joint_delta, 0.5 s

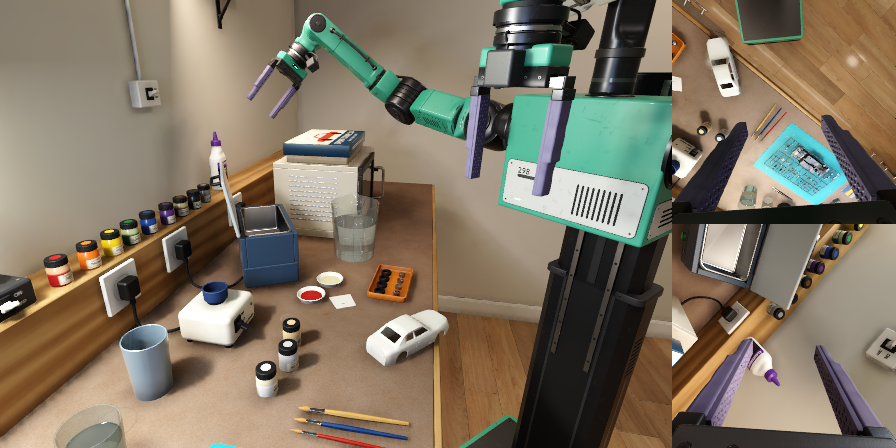R joints 15 94 27 63 83 -90 60, 381 -685 409, 62 -17 -77, 78 7 62, 67. L joints 131 32 -91 105 129 -101 76, 386 56 373, 0 0 -100, 0 100 0, 80. Torso joints 763. Camera 790 329 483, -50 -79 -36, -85 53 0

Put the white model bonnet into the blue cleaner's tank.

R359560527474529394482500 L500501500503499502501500 T501
